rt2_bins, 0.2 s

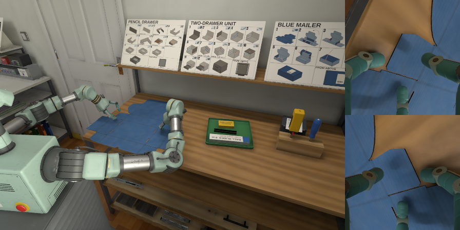R 575 -467 27, 50 25 -83, -84 -10 -53, 58, tips 0 -38 147, 31 17 146, -32 19 146. L 689 -91 28, 27 -49 -83, 65 -54 53, 58, tips 0 38 146, 31 -17 146, -32 -19 146. Base. Camera -417 -634 738, 84 12 -53, 11 -99 -4

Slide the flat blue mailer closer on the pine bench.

0 125 132 129 128 128 128 146 128 128 128 128 128 128 128 128 128 123 126 129 128 128 128 145 128 128 128 129 127 129 128 128 128 128 128 128
